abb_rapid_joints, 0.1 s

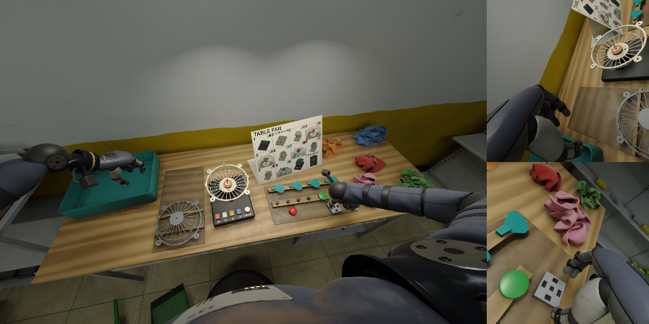R joints 32 71 -79 96 30 -73 138, 357 -522 70, 0 0 -100, 4 -100 0, 55, tips 15 12 124, 24 82 125, 7 82 126, -10 40 66, -21 39 59. L joints 65 70 -73 104 86 -48 -18, 530 299 304, 6 6 -100, -68 73 0, 26, tips 15 -19 124, 15 -76 125, 6 -44 74, -10 -40 66, -21 -39 60. Torso joints 880. Camera 125 -16 787, 62 -13 -77, -21 -98 0
T_ROB_R: MoveAbsJ [31.8,71.0,-79.3,96.2,30.0,-73.3,137.8], vmax, fine, tool0;
T_ROB_R: g_MoveTo 55.3;
T_ROB_R: Set_thumb [14.9,11.5,124.1];
T_ROB_R: Set_index [23.5,81.6,125.3];
T_ROB_R: Set_middle [6.7,82.1,125.7];
T_ROB_R: Set_ring [-9.7,40.1,65.9];
T_ROB_R: Set_little [-21.4,38.9,59.4];
T_ROB_L: MoveAbsJ [64.7,70.1,-73.3,104.5,86.0,-48.3,-17.8], vmax, fine, tool0;
T_ROB_L: g_MoveTo 26.0;
T_ROB_L: Set_thumb [15.4,-18.6,124.0];
T_ROB_L: Set_index [15.5,-75.5,125.3];
T_ROB_L: Set_middle [5.8,-43.7,74.1];
T_ROB_L: Set_ring [-9.8,-40.4,66.1];
T_ROB_L: Set_little [-21.1,-38.9,59.8];
Set_torso [880.2];

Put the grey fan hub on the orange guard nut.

T_ROB_R: MoveAbsJ [31.8,70.8,-79.3,95.9,29.9,-73.3,137.8], vmax, fine, tool0;
T_ROB_R: g_MoveTo 56.7;
T_ROB_R: Set_thumb [15.0,9.0,124.1];
T_ROB_R: Set_index [23.5,84.0,125.3];
T_ROB_R: Set_middle [6.7,84.6,125.2];
T_ROB_R: Set_ring [-9.8,40.2,65.0];
T_ROB_R: Set_little [-21.0,39.3,59.1];
T_ROB_L: MoveAbsJ [64.7,70.0,-73.3,104.4,86.1,-48.3,-17.9], vmax, fine, tool0;
T_ROB_L: g_MoveTo 26.2;
T_ROB_L: Set_thumb [15.3,-18.9,124.0];
T_ROB_L: Set_index [15.4,-75.6,125.3];
T_ROB_L: Set_middle [5.8,-43.8,74.3];
T_ROB_L: Set_ring [-9.9,-40.5,66.1];
T_ROB_L: Set_little [-20.9,-38.8,59.8];
